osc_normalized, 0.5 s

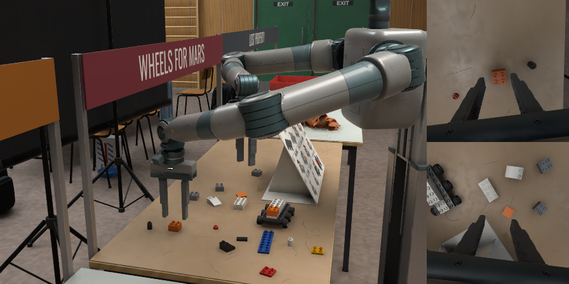R 456 -67 147, 0 0 -100, 54 -84 0, 51. L 692 164 54, 0 0 -100, 95 -32 0, 52. Base. Camera 612 1474 623, -3 -97 -26, -100 3 -1

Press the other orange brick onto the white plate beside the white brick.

[-0.012, -0.784, -0.196, -0.004, -0.002, -0.517, 0.20, 0.000, -0.003, 0.001, 0.000, 0.000, 0.000, 0.19, 0.000, 0.000, 0.000]
